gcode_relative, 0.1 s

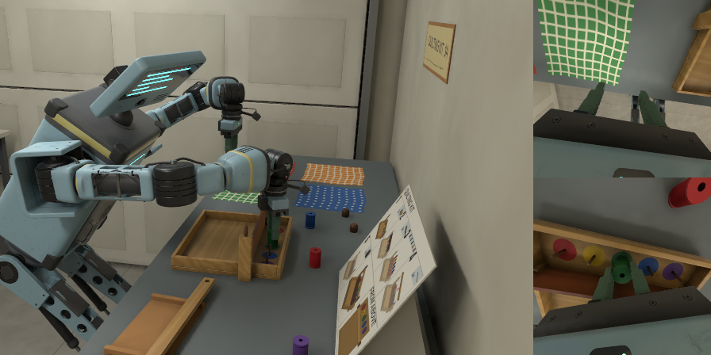R 618 -88 58, 0 0 -100, 43 -90 0, 29. L 422 274 182, -1 0 -100, -9 -100 0, 59. Base. Camera 756 -1381 662, -12 94 -32, 99 13 3

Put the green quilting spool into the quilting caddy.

T1 G91 G1 X0.0 Y0.0 Z0.0 A0.0 B0.0 C0.0 S20.0
